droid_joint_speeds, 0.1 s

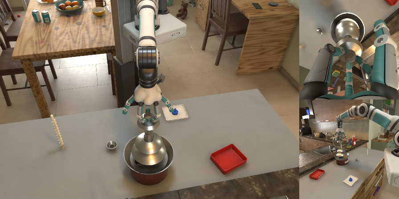R joints 31 53 48 0 75 -2, 688 -373 355, 6 -3 -100, 88 -48 7, 31, tips 0 -23 146, 93 -30 144, 14 19 146, -14 19 146, -90 -29 145. Torso joints 839. Base. Camera 1313 -745 1096, -64 38 -67, 52 85 0

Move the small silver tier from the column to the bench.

[-0.05, -0.16, 0.09, 0.00, 0.07, 0.00, 0.90, 0.000, 0.000, 0.000, 0.000, 0.000, 0.000, 0.000, 0.000, 0.000, 0.000, 0.000, 0.000, 0.000, 0.000, 0.000, 0.002, 0.000, 0.000, 0.00]
